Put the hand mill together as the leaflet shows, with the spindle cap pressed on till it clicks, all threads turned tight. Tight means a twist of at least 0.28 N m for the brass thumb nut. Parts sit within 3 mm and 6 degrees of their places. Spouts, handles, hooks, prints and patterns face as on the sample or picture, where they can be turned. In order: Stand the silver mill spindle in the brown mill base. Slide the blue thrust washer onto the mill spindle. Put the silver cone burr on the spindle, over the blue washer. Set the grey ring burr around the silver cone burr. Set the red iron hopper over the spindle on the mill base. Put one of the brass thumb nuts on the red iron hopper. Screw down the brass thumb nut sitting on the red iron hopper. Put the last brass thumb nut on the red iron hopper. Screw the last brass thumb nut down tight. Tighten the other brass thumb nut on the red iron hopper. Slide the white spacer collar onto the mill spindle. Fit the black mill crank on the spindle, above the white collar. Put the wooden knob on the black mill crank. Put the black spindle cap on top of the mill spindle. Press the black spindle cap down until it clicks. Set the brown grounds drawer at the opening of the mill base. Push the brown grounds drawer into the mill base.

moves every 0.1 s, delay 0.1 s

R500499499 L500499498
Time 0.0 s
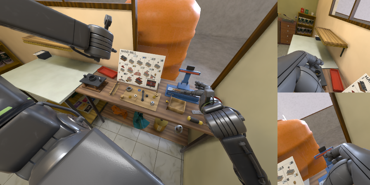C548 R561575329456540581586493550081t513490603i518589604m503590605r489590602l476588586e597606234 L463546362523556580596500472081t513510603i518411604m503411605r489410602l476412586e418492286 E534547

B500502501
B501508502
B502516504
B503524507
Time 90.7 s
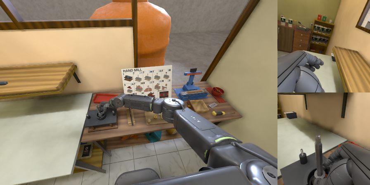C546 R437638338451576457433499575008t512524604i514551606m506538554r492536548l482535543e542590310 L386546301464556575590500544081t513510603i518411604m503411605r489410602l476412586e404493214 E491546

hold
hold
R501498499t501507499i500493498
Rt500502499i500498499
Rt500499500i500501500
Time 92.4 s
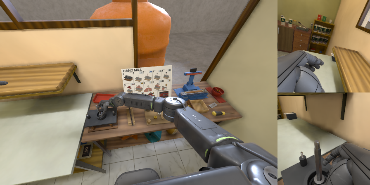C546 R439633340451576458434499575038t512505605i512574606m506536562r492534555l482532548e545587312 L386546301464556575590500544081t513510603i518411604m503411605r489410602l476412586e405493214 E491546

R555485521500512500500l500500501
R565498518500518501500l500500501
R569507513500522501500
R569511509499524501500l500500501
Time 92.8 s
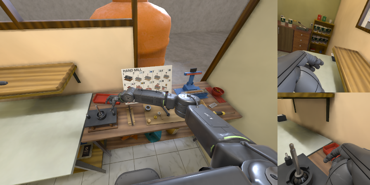C546 R454630346446576464444499583043t512501605i512577606m506536562r492533555l482532549e557585314 L386546301464556575590500544081t513510603i518411604m503411605r489410602l476412586e404493214 E491546

R568513506499525501500
R567513506499526501500l500501501e555522469
R567513507500526501500
R567513507500526501500
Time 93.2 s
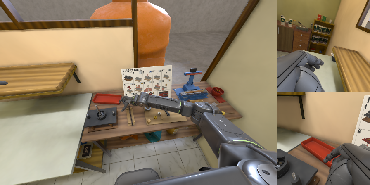C546 R477634349437575481471499596043t512501605i512577606m506536562r492533556l482533550e580593304 L386546301464556575590500544081t513510603i518411604m503411605r489410602l476412586e404493214 E491546

R567514507500526500500
R567514507500526500500
R567514507500526500500e535512464
R567514507500526501500e532508465
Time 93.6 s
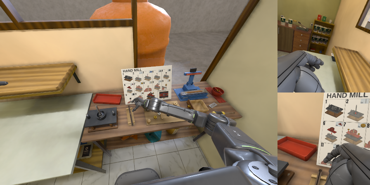C546 R495638352434575497495499600043t512501605i512577606m506536562r492533556l482533550e590598295 L386546302464556575590500544081t513510603i518411604m503411605r489410602l476412586e404493215 E491546

R566514507500526501500e529505467
R564517507500525501500
R559520506500523500500
R545522504500517500500
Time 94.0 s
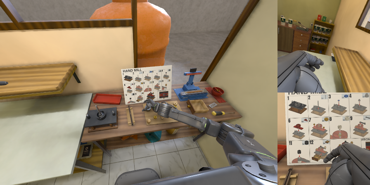C546 R515642355435574515522500598043t512501605i512577606m506536562r492533556l482533550e600600285 L386546302464556575590500544081t513510603i518411604m503411605r489410602l476412586e404493215 E491546

R528522502500511500500
R513516501
hold
hold
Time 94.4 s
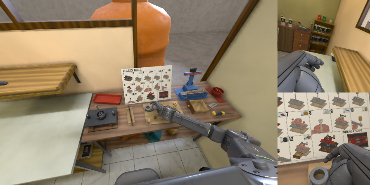C546 R524649356437574523534500594043t512501605i512577606m506536562r492533556l482533550e602602278 L386546302464556575590500544081t513510603i518411604m503411605r489410602l476412586e404493215 E491546

hold
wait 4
R499499499
hold
hold
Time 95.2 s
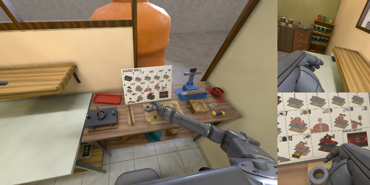C546 R524649356437574523534500594043t512501605i512577606m506536562r492533556l482533550e602602278 L386546302464556575590500544081t513510603i518411604m503411605r489410602l476412586e404493215 E491546

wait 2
R500502502
R499505505
R498510511
R496514516
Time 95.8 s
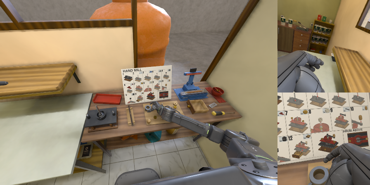C546 R524650357437574523534500594043t512501605i512577606m506536562r492533556l482533550e601603279 L386546302464556575590500544081t513510603i518411604m503411605r489410602l476412586e404493215 E491546

R497518516
R497520513
R499518507
R500515503
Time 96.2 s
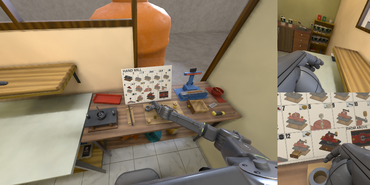C546 R523655362437574523534500594043t512501605i512577606m506536562r492533556l482533550e597605281 L386546302464556575590500544081t513510603i518411604m503411605r489410602l476412586e404493215 E491546

hold
hold
hold
R500500499
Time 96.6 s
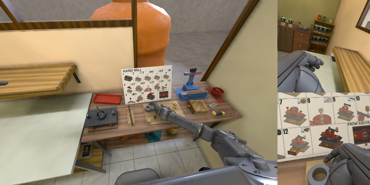C546 R523658363437574523534500594043t512501605i512577606m506536562r492533556l482533550e595607281 L386546302464556575590500544081t513510603i518411604m503411605r489410602l476412586e404493215 E491546

hold
hold
Rt500504500i500497500
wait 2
Rt500503500i500498500
Rt500503500i500497500
hold
Rt500503500i500498500
Ri500497500
Rt500503500
Rt501503500i500497500
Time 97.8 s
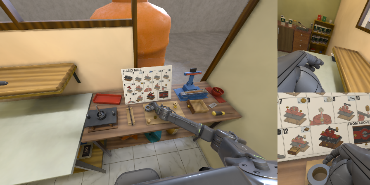C546 R522659363437574523534500594032t512509605i513570606m506536562r492533556l482533550e595607280 L386546302464556575590500544081t513510603i518411604m503411605r489410602l476412586e404493215 E491546

Rt501499500i500497500
Ri500496500
Rt501500500i500500499
Rt500507499i500495499r500500499l501500499
Rt500513499i501490499m500500498r500500498l501500498
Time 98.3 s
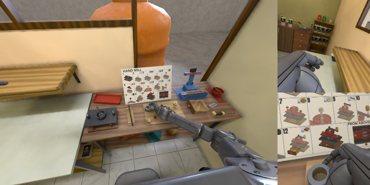C546 R523659363437574523534500594032t513508605i513568606m506536562r492533556l482533550e595607280 L386546302464556575590500544081t513510603i518411604m503411605r489410602l476412586e404493215 E491546

Rt500516498i501486498m500500497r500500497
Rt501514498l500500498
Rt501517498i501484498m500500497r500500498l500500498
Ri502484498m500500497r500500498
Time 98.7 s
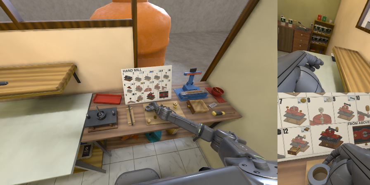C546 R522659363437574523534500594028t512511604i512567605m506536558r492533552l482533547e595607280 L386546302464556575590500544081t513510603i518411604m503411605r489410602l476412586e404493215 E491546

Rr500500498l501500498
Rm500500497r500500498
hold
Rm500500497r500500498l500500498
R500496499e502496504
R499489499
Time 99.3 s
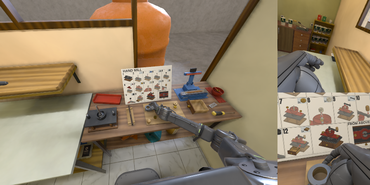C546 R522659363437574523534500594028t512511605i513567605m506536555r492533550l483533545e595607280 L386546302464556575590500544081t513510603i518411604m503411605r489410602l476412586e404493215 E491546

R491480497500497500500m500501499r500501499l500501499
R478469494500493500500
R463462489500488500500
R451461485500484500500t503516498i501484497m500501500r499501499l500501499
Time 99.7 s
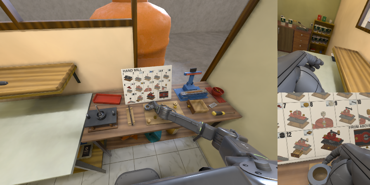C546 R519653362436574521531500595028t512511605i513567605m506537553r492534548l482534543e596604284 L386546302464556575590500544081t513510603i518411604m503411605r489410602l476412586e404493215 E491546

R443461483500481500500
R440462483500480500500e482487530
R438461482500479500500e479485532
R438461482500479500500r500501499e475484533
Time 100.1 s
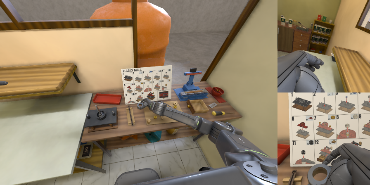C546 R502641357434575508512500599029t513511605i512567605m506538553r491535547l482535543e591600292 L386546302464556575590500544081t513510603i518411604m503411605r489410602l476412586e404493215 E491546

R438461482500479501500e472484533
R438462482500479501500e468483533
R438462482500478501500
R438462482500478500500
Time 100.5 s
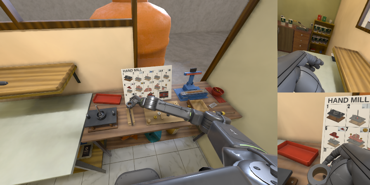C546 R485631352433574495493500600029t513511605i512566605m506538553r491535547l482535543e585597299 L386546301464556575590500544081t513510603i518411604m503411605r489410602l476412586e404493214 E491546

R438461482500478500500
R438461482500479500500
R438461482500479501500e452473526
R438462482500480501500e450472523
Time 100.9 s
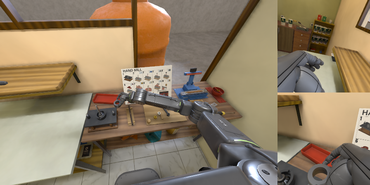C546 R465620346436574480470500595029t513511605i512566605m506538553r491535547l482535543e573591308 L386546301464556575590500544081t513510603i518411604m503411605r489410602l476412586e404493214 E491546

R439463482501480501500e447471520
R440467483501481500500
R450477485500484500500
R465492489500489500500
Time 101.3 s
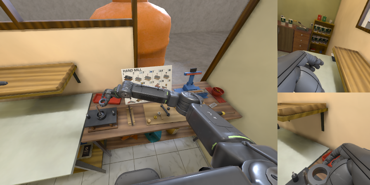C546 R446609340442574467450500587029t513511605i512566605m506538553r491535547l482535543e557582315 L386546301464556575590500544081t513510603i518411604m503411605r489410602l476412586e404493214 E491546

R481502493
R493504496500497501500t500517498r500501500
hold
R501500499
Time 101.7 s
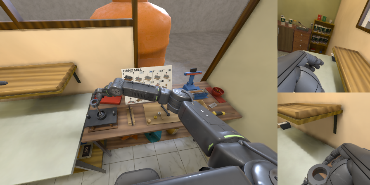C546 R437608338446574461442500581029t513511605i512566605m506538553r491536547l482535543e548580316 L386546301464556575590500544081t513510603i518411604m503411605r489410602l476412586e405493214 E491546

hold
hold
hold
hold
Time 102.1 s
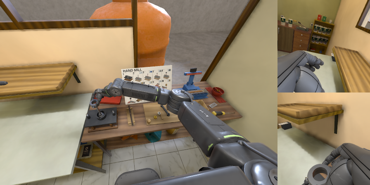C546 R437608337445574461441500581029t512511605i512566605m506538553r492536547l482535543e548580316 L386546301464556575590500544081t513510603i518411604m503411605r489410602l476412586e404493214 E491546

hold
R503499499
hold
hold
R502498499
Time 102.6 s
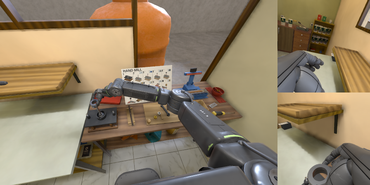C546 R437608338445574461441500581029t512511605i512566605m506538553r492536547l482535543e548580315 L386546301464556575590500544081t513510603i518411604m503411605r489410602l476412586e404493214 E491546

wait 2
R501502499
R501507499
R501517499500499500500
R501525499
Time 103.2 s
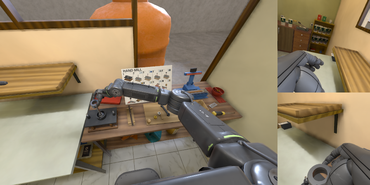C546 R437609338445574461441500581029t512511605i512566605m506538553r492536547l482535543e548581315 L386546301464556575590500544081t513510603i518411604m503411605r489410602l476412586e404493214 E491546

R501532499500499501500t503517497
R501535499500499501500
R501536499500499501500
R501536499e494513493
